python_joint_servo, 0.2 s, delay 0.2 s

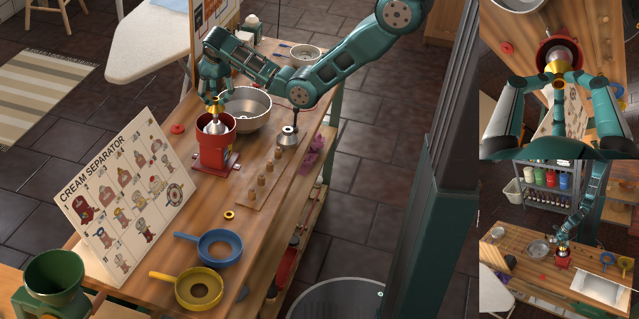R joints 22 30 80 -30 -83 -133, 525 -241 247, 0 0 -100, -30 96 0, 19, tips 0 -18 151, 15 9 151, -15 9 151. Torso joints 844. Base. Camera 309 1237 1290, 7 -76 -65, -99 -11 1
arm.servo_j([0.387, 0.526, 1.396, -0.526, -1.455, -2.325])
arm.gripper.move(0.019)
arm.move_thumb(0.000, -0.018, 0.151)
arm.move_index(0.015, 0.009, 0.151)
arm.move_middle(-0.015, 0.009, 0.151)
torso.move(0.844)
base.move(0.000, 0.000, 0.000)

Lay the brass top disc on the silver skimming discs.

arm.servo_j([0.383, 0.502, 1.280, -0.540, -1.336, -2.249])
arm.gripper.move(0.003)
arm.move_thumb(0.000, -0.009, 0.147)
arm.move_index(0.003, 0.003, 0.145)
arm.move_middle(-0.003, 0.003, 0.145)
